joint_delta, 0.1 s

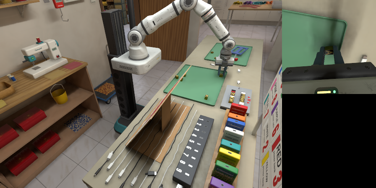R joints -17 54 85 0 41 -87, 652 179 27, 1 0 -100, 97 24 1, 22. Torso joints 573. Base. Camera 737 -964 642, -47 65 -59, 84 53 -9

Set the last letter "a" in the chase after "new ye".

R500501499500501500493 B500500500
